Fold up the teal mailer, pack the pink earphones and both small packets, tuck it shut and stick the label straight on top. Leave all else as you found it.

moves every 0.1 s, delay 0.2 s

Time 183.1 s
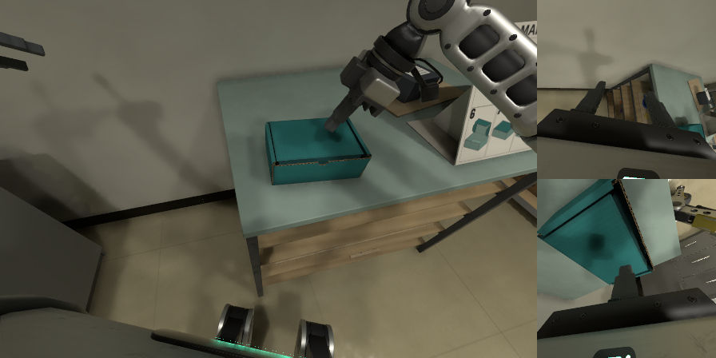C551 R530566338458590504490499401000e596544285 L370548376535559573590458491071e378529270 E510551

R481496511501495500500
R491498506
R497500502
L500500500
hold
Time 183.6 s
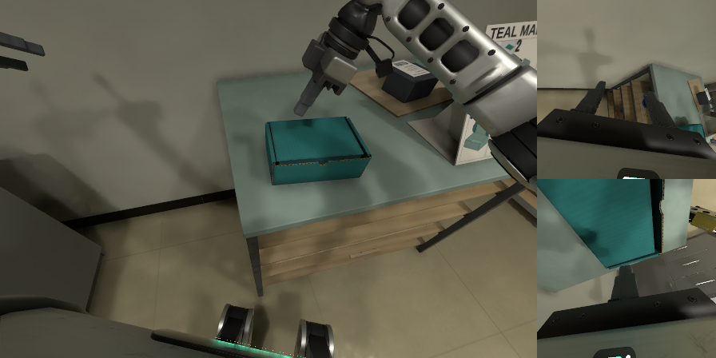C551 R517563346458591498502499400000e582540294 L370548376535559573590458491071e378529270 E510551

hold
B500500495
B500500486
B500500476
R501500500 L501500501 B500500467
B500500459
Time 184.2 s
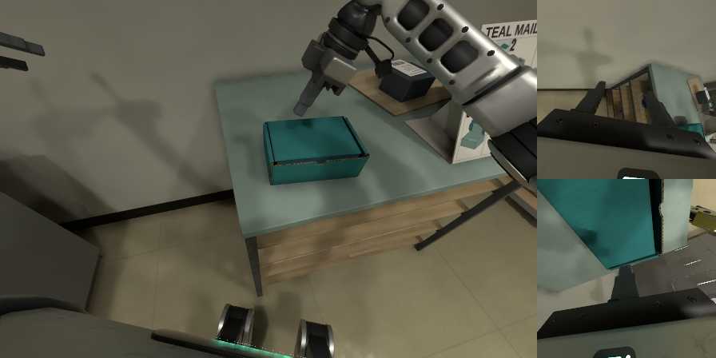C551 R517563346458591499502500400000e582540294 L370548376535559573590458491071e378529270 E510551

B500500450
R501500500 L501500500 B500500443
B500500437
L501500501 B500500432
B500500427
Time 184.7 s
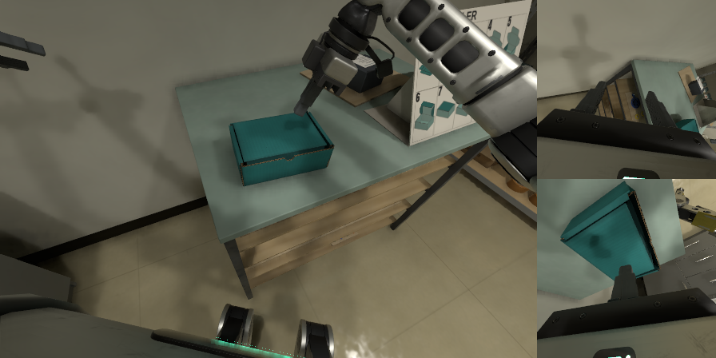C551 R517563346458591499502500400000e582540294 L370548376535559573590457491071e378530270 E510551

B500500423
B500500422
B500500421
B500500422
B500500423
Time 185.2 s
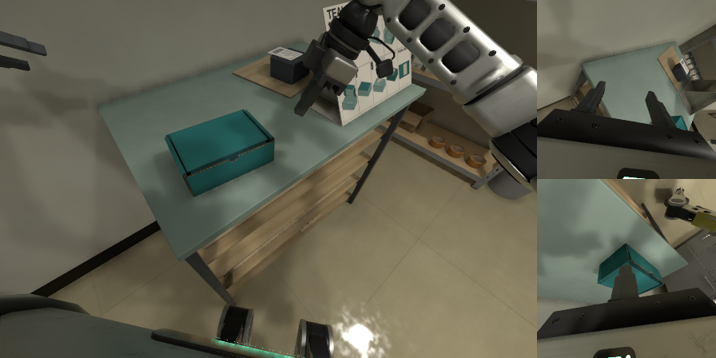C551 R517563346458591499502500400000e582540293 L371548376535559573590458491071e378530270 E510551

B500500426
B500500430
B500500436
B500500442
L499500499 B500500449
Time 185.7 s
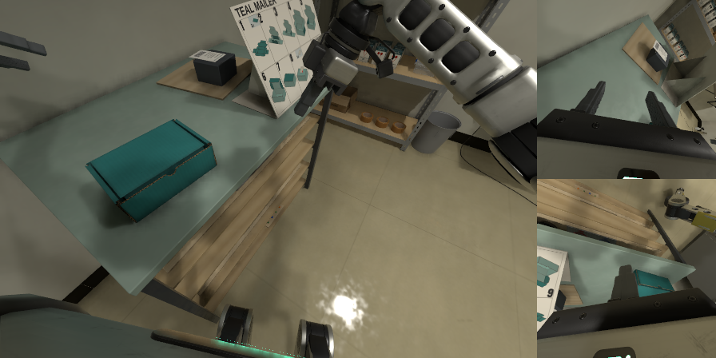C551 R517563346458591499502500400000e582540293 L371548376535559573590458491071e378530270 E510551

B500500456
B500500465
R499500500 L499500499 B500500474
B500500484
R499500500 L498500499 B500500493
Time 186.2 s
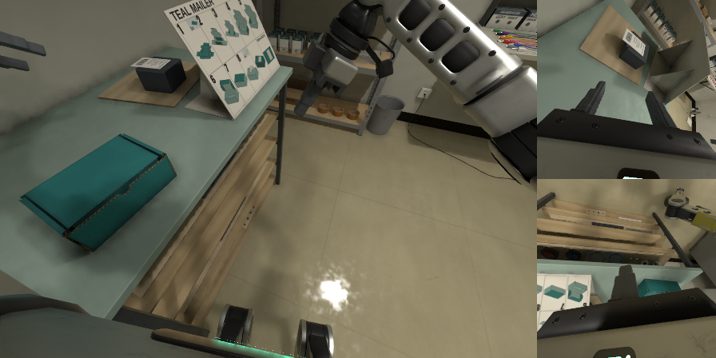C551 R517563346458591499502500400000e582540293 L370548376535559573590458491071e378530270 E510551

R499500500 L499500499 B506500499
B517500500
L501501502499500500500 B530500500
B542500500
B552500500
